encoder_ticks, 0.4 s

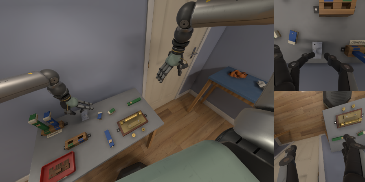R joints -28 135 31 103 -74 36 42, 503 -379 351, 0 0 -100, 0 100 0, 126, tips 0 -75 145, 23 74 147, 0 74 147, -23 74 147. L joints 99 34 -115 80 -72 11 53, 602 253 123, -1 1 -100, -10 99 1, 24, tips 0 22 145, 23 -103 129, 0 -20 146, -23 -100 132. Torso joints 784. Base. Camera 133 -29 692, 66 -24 -71, -34 -94 0
1725,3589,2400,3216,1211,2459,2521,126,0,-75,145,23,74,147,0,74,147,-23,74,147,3179,2430,737,2964,1228,2176,2647,24,0,22,145,23,-103,129,0,-20,146,-23,-100,132,784,0,0,2048

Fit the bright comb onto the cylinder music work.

1727,3592,2400,3212,1208,2464,2517,126,0,-75,145,23,74,147,0,74,147,-23,74,147,3140,2343,732,2811,1242,2203,2741,24,0,22,145,23,-103,129,0,-20,146,-23,-102,129,780,0,0,2048
